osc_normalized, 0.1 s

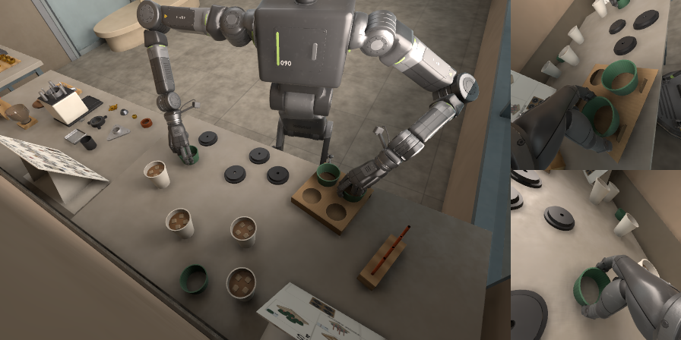R 253 -418 34, 0 0 -100, 86 50 0, 72, tips 15 5 125, 24 91 125, 6 91 125, -10 41 63, -21 39 57. L 304 250 66, 0 0 -100, -51 86 0, 88, tips 15 5 124, 24 -98 125, 6 -98 126, -10 -41 65, -21 -39 59. Base. Camera 880 139 847, -58 -24 -78, -29 95 -9

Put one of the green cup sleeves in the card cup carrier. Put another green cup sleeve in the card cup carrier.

[0.006, 0.009, 0.080, 0.000, 0.000, 0.000, -0.15, 0.002, 0.011, 0.000, 0.000, -0.007, 0.000, 0.000, -0.010, -0.002, 0.000, 0.000, -0.009, 0.000, 0.000, 0.000, 0.007, -0.001, 0.081, 0.000, 0.000, 0.000, -0.85, 0.000, 0.011, 0.000, 0.000, 0.000, 0.000, 0.000, 0.000, 0.000, 0.000, 0.000, 0.000, 0.000, 0.000, 0.000, 0.000, 0.000, 0.000]
